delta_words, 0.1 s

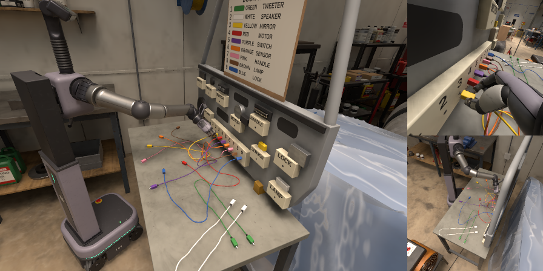R 79 562 1049, 58 78 24, 39 0 -92, 2, tips 12 30 104, 13 50 105, 5 38 53, -8 37 47. Base. Camera 673, 1 48 88, 100 -3 0

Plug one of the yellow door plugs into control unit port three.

R right 8 away 8 tipaway 0 close 2t505525487i506473485m500500500r500500500 B500500500
